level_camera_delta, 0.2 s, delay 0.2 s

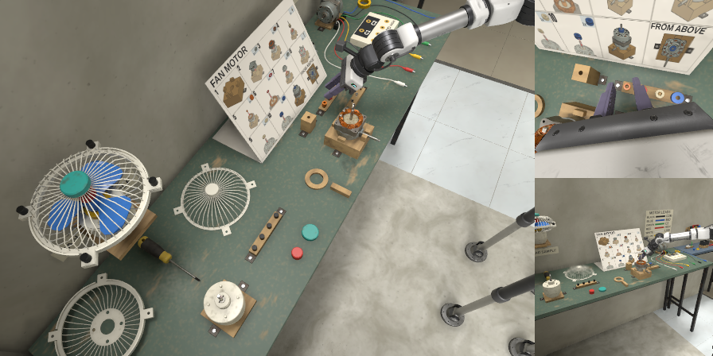R 141 829 785, -60 79 9, 16 0 99, 30. Base. Camera 913, -5 87 50, 100 6 0

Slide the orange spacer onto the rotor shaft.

R500527500500500500500
